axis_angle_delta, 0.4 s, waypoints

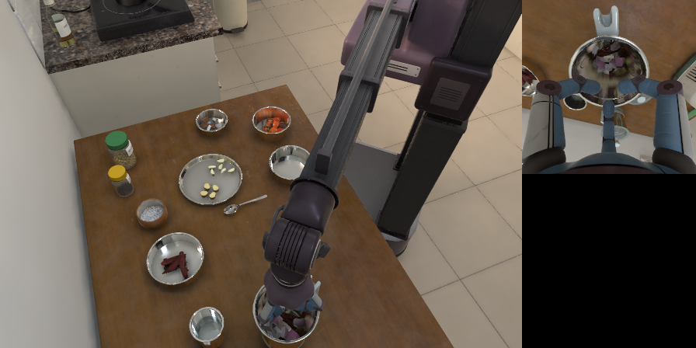R 32 915 959, 0 0 -100, -61 79 0, 29, tips 0 -22 132, 20 11 133, -20 11 133. Camera -46 1189 1756, 26 -55 -80, -91 -41 -1

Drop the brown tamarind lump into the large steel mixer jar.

position: 0.0 0.0 2.3; gripper: 2.9; thumb: 0.0 0.1 0.0; index: 0.0 0.0 0.0; middle: 0.0 0.0 0.0
